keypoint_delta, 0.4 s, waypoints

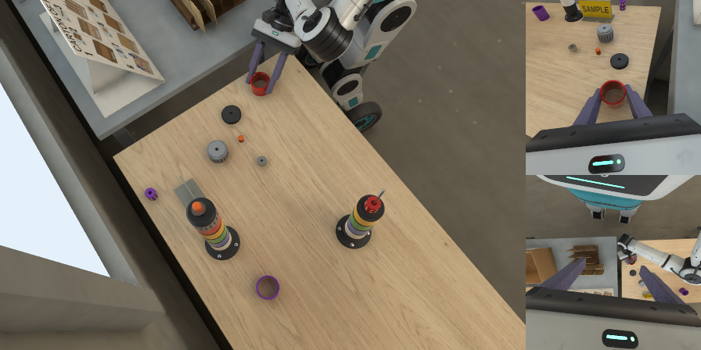R -18 650 840, 0 100 0, 41 0 -91, 128. L -55 1102 651, -37 71 -61, -86 0 51, 55. Base. Camera 1132, -4 94 33, 100 4 0

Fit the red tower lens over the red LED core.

R500500500 L524387415519500481519499500 B500500500
